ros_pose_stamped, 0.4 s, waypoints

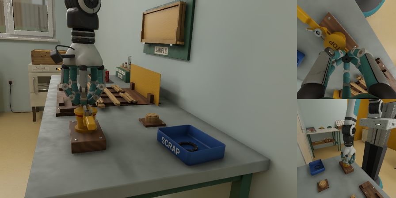R 494 146 99, 0 0 -100, 21 98 0, 21, tips 0 -19 146, 17 -5 146, 11 15 146, -10 15 146, -18 -5 146. Base. Camera 371 -467 257, 45 86 -24, 89 -45 6
pose: {position: {x: 0.4942, y: 0.1462, z: 0.0987}, orientation: {x: -0.108, y: -0.994, z: 0.002, w: 0.001}}
gripper: {position: 0.0210}
thumb: {thumb_x: 0.0000, thumb_y: -0.0185, thumb_z: 0.1461}
index: {index_x: 0.0170, index_y: -0.0052, index_z: 0.1461}
middle: {middle_x: 0.0111, middle_y: 0.0152, middle_z: 0.1464}
ring: {ring_x: -0.0103, ring_y: 0.0150, ring_z: 0.1462}
little: {little_x: -0.0179, little_y: -0.0053, little_z: 0.1465}
base: {forward: 0.0000, left: 0.0000, turn_left: 0.000}

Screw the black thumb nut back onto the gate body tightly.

pose: {position: {x: 0.4933, y: 0.1461, z: 0.0997}, orientation: {x: -0.511, y: -0.860, z: 0.002, w: 0.001}}
gripper: {position: 0.0061}
thumb: {thumb_x: 0.0000, thumb_y: -0.0095, thumb_z: 0.1418}
index: {index_x: 0.0050, index_y: -0.0010, index_z: 0.1396}
middle: {middle_x: 0.0026, middle_y: 0.0040, middle_z: 0.1386}
ring: {ring_x: -0.0030, ring_y: 0.0034, ring_z: 0.1387}
little: {little_x: -0.0034, little_y: -0.0010, little_z: 0.1387}
base: {forward: -0.0001, left: 0.0001, turn_left: 0.000}
